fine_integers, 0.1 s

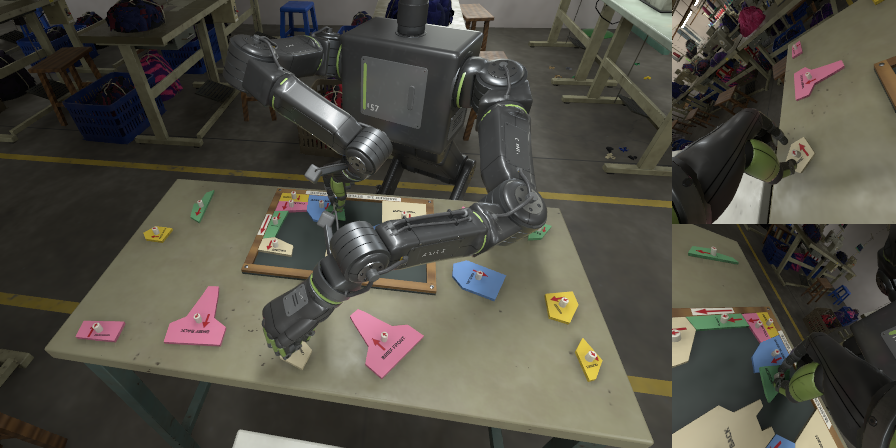R 331 -8 57, 0 -2 -100, -49 -87 2, 1, tips 15 35 124, 16 57 125, 7 44 64, -10 43 57, -22 41 52. L 650 115 49, 1 -2 -100, -76 65 -2, 15, tips 15 -26 124, 15 -67 126, 6 -44 74, -10 -40 66, -21 -39 59. Base. Camera 867 366 608, -60 -42 -69, -55 84 -3
33129,-784,5715,30159,-7933,44,113,1488,3466,12423,1588,5726,12542,683,4433,6448,-1044,4267,5707,-2176,4068,5222,64959,11482,4931,-13097,28524,-399,1468,1486,-2589,12434,1542,-6742,12565,583,-4373,7433,-975,-4019,6587,-2150,-3892,5931,0,0,0

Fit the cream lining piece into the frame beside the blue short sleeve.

32881,-294,4715,30164,-8066,-33,12,1534,4067,12281,1671,5057,12331,675,4428,6429,-1063,4296,5688,-2137,4066,5217,64965,11386,4897,-13096,28509,-379,1450,1493,-2556,12431,1527,-6707,12560,570,-4391,7459,-977,-4025,6601,-2132,-3891,5933,-1,-13,-1
